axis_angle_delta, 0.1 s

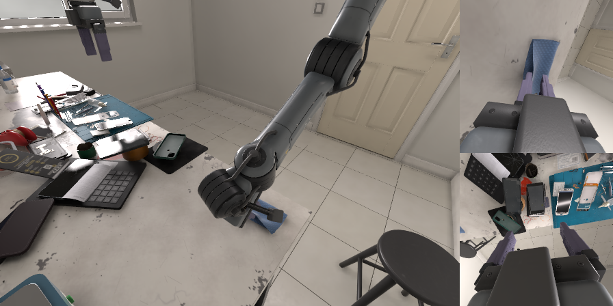R 399 -412 1076, 0 0 -100, 0 -100 0, 94. L 353 176 779, -62 -2 -79, -79 -2 62, 20. Base. Camera 683 355 1227, -63 -51 -59, -64 76 4

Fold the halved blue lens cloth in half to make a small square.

right position: 0.0 0.0 0.0
left position: 0.3 0.0 0.4; rotation: 0.08 -1.00 0.00 1.3
base: 0.0 0.0 0.0
